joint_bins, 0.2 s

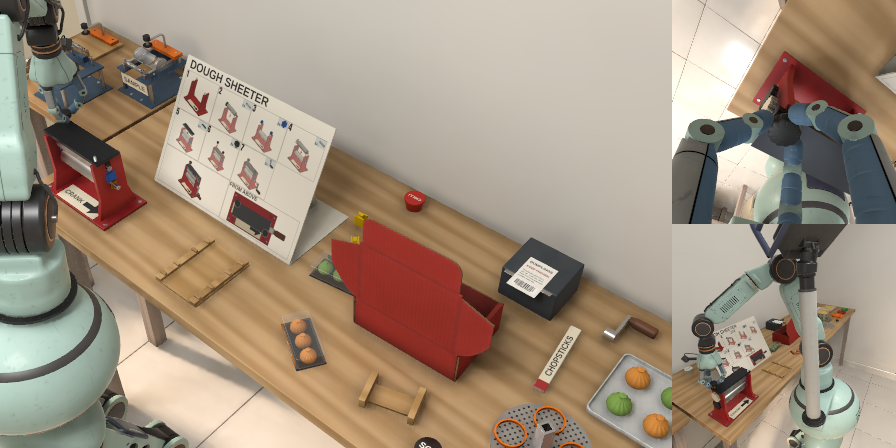R joints -42 12 111 -5 51 137, 316 287 1032, -1 1 -100, -3 -100 -1, 23, tips 0 -19 146, 19 2 145, -11 18 146. Torso joints 282. Base. Camera -561 -1027 2076, 60 41 -69, 56 -83 0

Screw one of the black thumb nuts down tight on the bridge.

128 128 128 128 128 128 50 128 122 129 133 129 129 123 132 129 128 128 128 128
